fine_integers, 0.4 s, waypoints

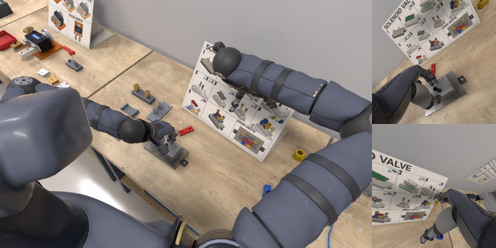R 543 -255 252, 0 0 -100, 50 -87 0, 96, tips 15 -12 123, 21 106 124, 4 106 125, -13 107 122, -28 104 102. L 447 6 77, 1 1 -100, -91 41 0, 30, tips 15 -24 125, 23 -69 125, 6 -69 125, -10 -41 66, -21 -39 60. Base. Camera 22 -191 799, 59 16 -79, 23 -97 -3
54292,-25532,25165,-30335,-8116,-42,9600,1496,-1196,12309,2110,10565,12424,397,10618,12530,-1253,10668,12163,-2814,10436,10223,44722,561,7709,-16933,26310,49,3043,1547,-2394,12462,2341,-6935,12541,644,-6939,12525,-1035,-4075,6556,-2124,-3911,5951,0,0,0

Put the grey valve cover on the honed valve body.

54266,-25530,25182,-30336,-8117,-46,9600,1493,-1192,12310,2113,10562,12425,394,10616,12531,-1256,10666,12164,-2816,10434,10224,49942,3259,11455,-17102,26284,61,7436,1547,-194,12462,2341,-9135,12541,644,-9139,12525,-1039,-4076,6536,-2154,-3913,5881,1,0,3
